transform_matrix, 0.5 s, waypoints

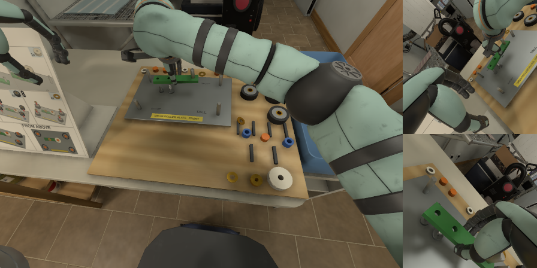R 602 150 87, -1 0 -100, 100 8 -1, 23, tips 13 21 104, 18 56 106, 3 57 104. L 418 300 243, 0 0 -100, -98 17 0, 42, tips 12 -12 104, 17 -66 105, 3 -67 105. Base. Head 7 42. Camera 223 14 393, 51 9 -85, 12 -99 -3
right matrix: -0.075 0.997 -0.011 0.602 0.997 0.075 0.001 0.150 0.002 -0.011 -1.000 0.087; gripper: 0.023; thumb: 0.013 0.021 0.104; index: 0.018 0.056 0.106; middle: 0.003 0.057 0.104
left matrix: -0.174 -0.985 -0.001 0.418 -0.985 0.174 -0.004 0.300 0.005 0.000 -1.000 0.243; gripper: 0.042; thumb: 0.012 -0.012 0.104; index: 0.017 -0.066 0.105; middle: 0.003 -0.067 0.105
base: 0.000 0.000 0.000
head: 0.127 0.730

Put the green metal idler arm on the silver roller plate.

right matrix: -0.002 1.000 0.006 0.604 1.000 0.001 0.002 0.155 0.002 0.006 -1.000 0.087; gripper: 0.009; thumb: 0.014 0.036 0.100; index: 0.017 0.044 0.102; middle: 0.004 0.054 0.104
left matrix: -0.174 -0.985 0.000 0.418 -0.985 0.174 -0.005 0.298 0.005 -0.001 -1.000 0.243
